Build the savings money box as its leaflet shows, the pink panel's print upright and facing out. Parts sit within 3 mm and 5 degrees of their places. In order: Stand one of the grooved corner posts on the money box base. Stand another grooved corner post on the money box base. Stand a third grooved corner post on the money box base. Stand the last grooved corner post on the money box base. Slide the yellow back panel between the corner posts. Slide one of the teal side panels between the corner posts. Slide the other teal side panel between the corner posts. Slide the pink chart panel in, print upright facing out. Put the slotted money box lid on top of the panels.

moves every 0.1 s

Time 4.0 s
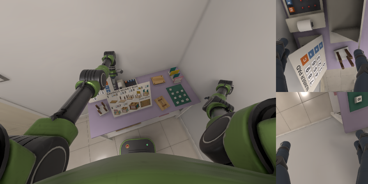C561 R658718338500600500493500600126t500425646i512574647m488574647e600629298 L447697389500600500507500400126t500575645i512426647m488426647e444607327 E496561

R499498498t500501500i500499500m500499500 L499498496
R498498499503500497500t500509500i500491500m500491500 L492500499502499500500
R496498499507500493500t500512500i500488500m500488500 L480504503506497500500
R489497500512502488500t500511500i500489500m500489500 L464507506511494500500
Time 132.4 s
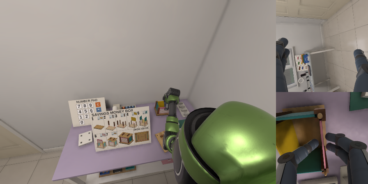C540 R566686415500600495511495401019t500482645i512518646m488518646e550650318 L342660243415544529542590485126t500575645i512426647m488426647e451664205 E465540

Rt500473501i500527501m500527501
Rt500472500i500529500m500528500
Rt500472500i500529500m500529500
Ri500519499m500520499
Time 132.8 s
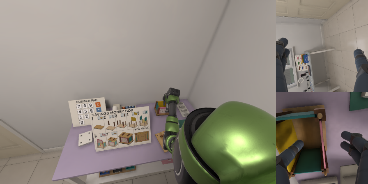C540 R566686415500600495511495401084t500449646i512551647m488550647e550650318 L342660243415544529542590485126t500575645i512426647m488426647e451664205 E465540

hold
hold
Rm500501500
Rt500499500i500501500
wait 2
R499494498
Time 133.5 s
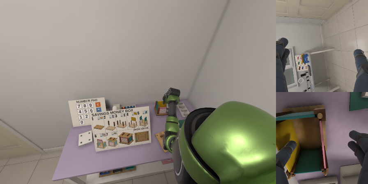C540 R566686415500600495511495401106t500438646i512561646m488561646e550650318 L342660243415544529542590485126t500575645i512426647m488426647e451664205 E465540

R499483497
R498472491
R497463480500498500500
R495467463501496500500
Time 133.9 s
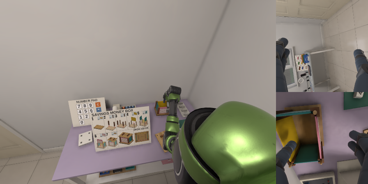C540 R566677411500600495512495401106t500438646i512561646m488561646e550650318 L342660243415544529542590485126t500575645i512426647m488426647e451664205 E465540

R493478445501493500500
R490494430501492500500
R489507424501491500500
R488516422501491501500
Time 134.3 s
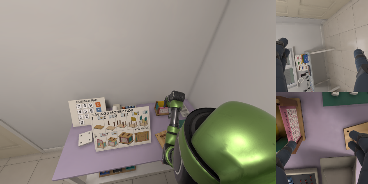C540 R563675390500600497520497402106t500438646i512561646m488561646e548658303 L342660243415544529542590485126t500575645i512426647m488426647e451664206 E465540

R489521422501490501500
R489524422501490501500
R489525423501491500500
R490524429500492500500
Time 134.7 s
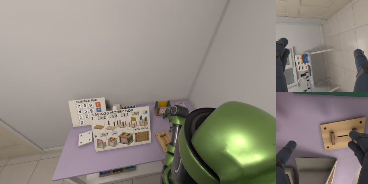C540 R559683366500600499531499405106t500438646i512561646m488561646e542664278 L342660243415544529542590485126t500575645i512426647m488426647e451664206 E465540

R491523437500493500500
R493522449500494500500
R494522462500495500500
R497517476
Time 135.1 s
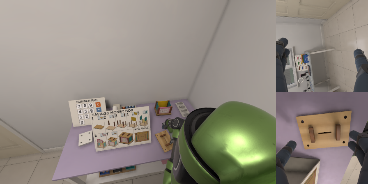C540 R557690350500600499537499407106t500438646i512561646m488561646e535664259 L342660243415544529542590485126t500575645i512426647m488426647e451664206 E465540

R499511487
hold
hold
hold
hold
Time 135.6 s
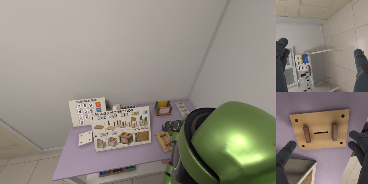C540 R557692348500600499538499407106t500438646i512561646m488561646e533663255 L342660243415544529542590485126t500575645i512426647m488426647e451664206 E465540

R500499500
R500500500
R500505500
R499511501
R499517501
R499521501501500501500
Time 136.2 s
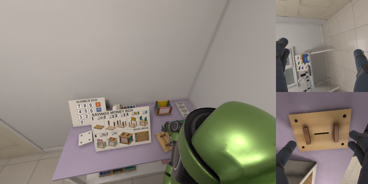C540 R556695348500600499537499407106t500438646i512561646m488561646e533663255 L342660243415544529542590485126t500575645i512426647m488426647e451664206 E465540

R499521500
R500520500
R500516500
R500513500
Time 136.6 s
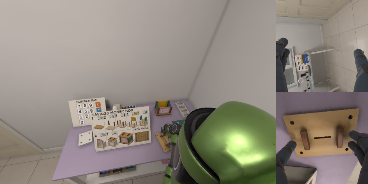C540 R556702348499600500538500407106t500438646i512561646m488561646e533663253 L342660243415544529542590485126t500575645i512426647m488426647e451664206 E465540

hold
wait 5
R501500500
hold
hold
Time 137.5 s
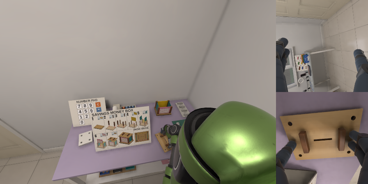C540 R556704349499600500538500407106t500438646i512561646m488561646e533662253 L342660243415544529542590485126t500575645i512426647m488426647e451664206 E465540

R501500500
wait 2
Rt500508500i500490500m500491500
Rt500512500i500487500m500488500
Rt500511500i500488500m500488500
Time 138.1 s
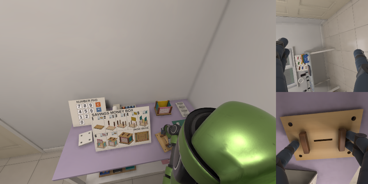C540 R556704349499600500537500407089t500446646i512552646m488552646e533662253 L342660243415544529542590485126t500575645i512426647m488426647e451664206 E465540

Rt500504500i500499500m500495500
Ri500499500m500499500
Rt500505500i500495500m500496500
Rt500511500i500490500m500492500
Rt500515499i500488500m500489500
Rt500514500
Rt500515499i500487500m500487500
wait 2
R500495499t500514500
R500491499
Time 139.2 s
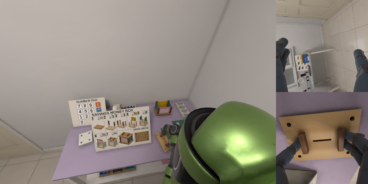C540 R556703349500600500537500407083t500450645i512550646m488550646e533662253 L342660243415544529542590485126t500575645i512426647m488426647e451664206 E465540

R501486499t500512500i500488500m500489500
R501483499i500489500
R501482499
R500484499
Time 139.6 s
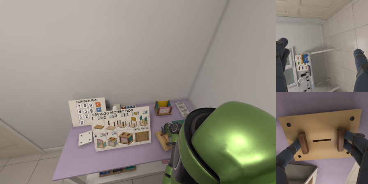C540 R556698349500600500538500407083t500449645i512549646m488549646e533663254 L342660243415544529542590485126t500575645i512426647m488426647e451664206 E465540

R500489499
hold
hold
R501499500
hold
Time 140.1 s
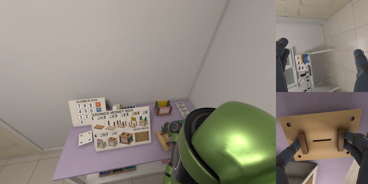C540 R556696349500600500538500407083t500449645i512549646m488549646e533663254 L342660243415544529542590485126t500575645i512426647m488426647e451664206 E465540

hold
R500488500500499500500
R501476503500498500500
R501460510500495500500
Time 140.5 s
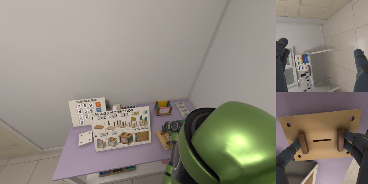C540 R556694349500600500538500408083t500449645i512549646m488549646e534663256 L342660243415544529542590485126t500575645i512426647m488426647e451664206 E465540

R503452520500490500500
R504451538500482500500
R507457555500473500500
R508468569499467500500
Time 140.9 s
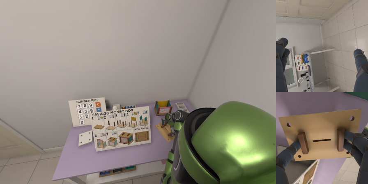C540 R557679359500600500553500415083t500449645i512549646m488549646e540664273 L342660243415544529542590485126t500575645i512426647m488426647e451664206 E465540

R509477577500463500500
R509483580501461499500
R509484581503460498500
R508485579508461496500
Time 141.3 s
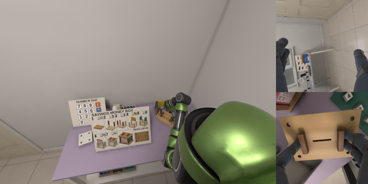C540 R560673384501600500584499445083t500449645i512549646m488549646e550658303 L342660243415544529542590485126t500575645i512426647m488426647e451664206 E465540

R508486577512462494500
R507488576513462493500
R507490575511463493500
R506496566502468496500
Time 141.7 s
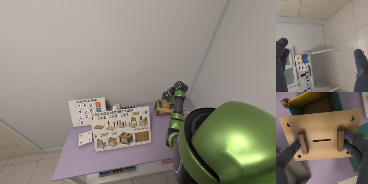C540 R562669410505599513599497485083t500449645i512549646m488549646e555646324 L342660243415544529542590485126t500575645i512426647m488426647e451664205 E465540

R506503553494475499500
R504509534488483502500
R502511518486490503500
R501509506
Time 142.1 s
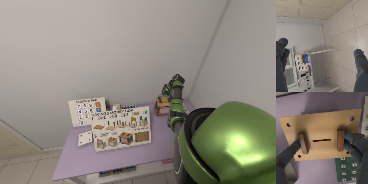C540 R564671424502600504600498509083t500449645i512549646m488549646e558628341 L342660243415544529542590485126t500575645i512426647m488426647e451664205 E465540

R500504500495499501500
hold
R500499498
hold
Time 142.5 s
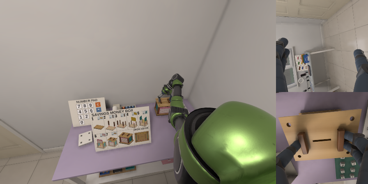C540 R564673425501600500599499510083t500449645i512549646m488549646e559625344 L342660243415544529542590485126t500575645i512426647m488426647e451664205 E465540

hold
hold
R499500498
R499502497
R498503496
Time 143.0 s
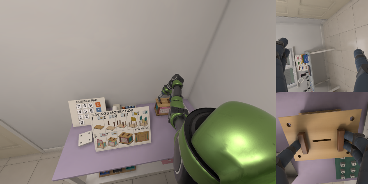C540 R564673425501600500599499510083t500449645i512549646m488549646e559625343 L342660243415544529542590485126t500575645i512426647m488426647e451664205 E465540

R499504497
R499504498
R500505498
R500505498
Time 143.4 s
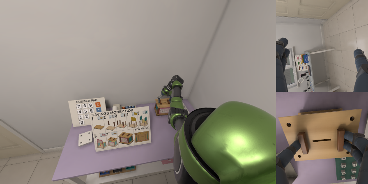C540 R564675424501600499599499510083t500449645i512549646m488549646e559626343 L342660243415544529542590485126t500575645i512426647m488426647e451664205 E465540

R500506498
R500506499
R500505499
hold
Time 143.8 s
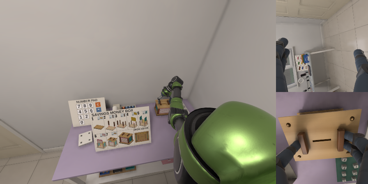C540 R564677424501600500599499510083t500449645i512549646m488549646e559626343 L342660243415544529542590485126t500575645i512426647m488426647e451664205 E465540

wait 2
Rt500506500i500495500m500495500
Rt500501500i500500501m500500501
R500500499500500500500t500499500i500502500m500502500
Rt500498500i500503500m500503500
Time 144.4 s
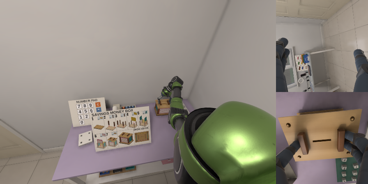C540 R564678424501600500599499510086t500448645i512551646m488551647e559626343 L342660243415544529542590485126t500575645i512426647m488426647e451664205 E465540

Rt500496500i500503500m500503500
Rt500492500i500508500m500508500
Rt500489501i500514500m500514500
R499499498i500510500m500511500
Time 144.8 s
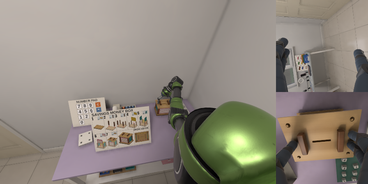C540 R564678424501600499599499510106t500438645i512562647m488562647e559626343 L342660243415544529542590485126t500575645i512426647m488426647e451664205 E465540

Ri500505500m500505500
hold
Ri500499500m500499500
hold
R500495499503500499500m500499500
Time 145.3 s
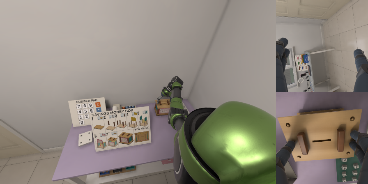C540 R564678424501600500599499510111t500436646i512563647m488564647e559626343 L342660243415544529542590485126t500575645i512426647m488426647e451664205 E465540

R500489498508500498500
R500477497515500496500
R499464495522500494500
R497452490528500493500
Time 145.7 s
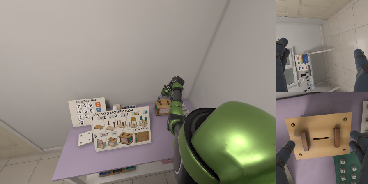C540 R564670424506598517599493510110t500436646i512563647m488563647e557634337 L342660243415544529542590485126t500575645i512426647m488426647e451664205 E465540

R495446482533500492500
R494448476534500492500
R494455474532500492500
R494464476525500493500
